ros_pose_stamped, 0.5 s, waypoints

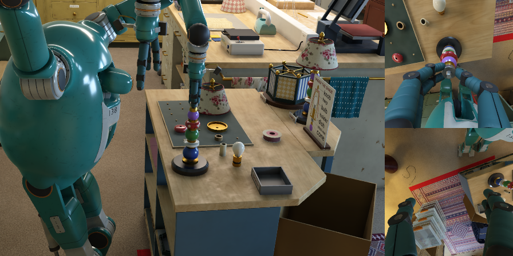R 307 -315 1249, 0 0 -100, 0 100 0, 126, tips 0 -75 146, 12 74 147, -12 74 147. L 391 108 1017, 0 0 -100, 6 -100 0, 17, tips 0 19 145, 12 -14 146, -12 -14 147. Base. Camera 530 -1464 1651, -8 90 -42, 99 11 6
right_pose: {position: {x: 0.3072, y: -0.3148, z: 1.2488}, orientation: {x: 0.000, y: 1.000, z: -0.001, w: 0.002}}
right_gripper: {position: 0.1261}
right_thumb: {thumb_x: 0.0000, thumb_y: -0.0749, thumb_z: 0.1456}
right_index: {index_x: 0.0115, index_y: 0.0736, index_z: 0.1467}
right_middle: {middle_x: -0.0115, middle_y: 0.0736, middle_z: 0.1467}
left_pose: {position: {x: 0.3911, y: 0.1077, z: 1.0173}, orientation: {x: -1.000, y: -0.031, z: 0.002, w: 0.002}}
left_gripper: {position: 0.0166}
left_thumb: {thumb_x: 0.0000, thumb_y: 0.0193, thumb_z: 0.1451}
left_index: {index_x: 0.0115, index_y: -0.0144, index_z: 0.1460}
left_middle: {middle_x: -0.0115, middle_y: -0.0143, middle_z: 0.1470}
base: {forward: 0.0000, left: 0.0000, turn_left: 0.000}

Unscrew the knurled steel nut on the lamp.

right_pose: {position: {x: 0.3078, y: -0.3149, z: 1.2483}, orientation: {x: 0.000, y: 1.000, z: -0.001, w: 0.002}}
left_pose: {position: {x: 0.3925, y: 0.1072, z: 1.0181}, orientation: {x: -0.817, y: -0.576, z: 0.002, w: -0.001}}
left_gripper: {position: 0.0015}
left_thumb: {thumb_x: 0.0000, thumb_y: 0.0026, thumb_z: 0.1381}
left_index: {index_x: 0.0115, index_y: -0.0021, index_z: 0.1411}
left_middle: {middle_x: -0.0115, middle_y: 0.0020, middle_z: 0.1400}
base: {forward: 0.0000, left: -0.0001, turn_left: 0.000}
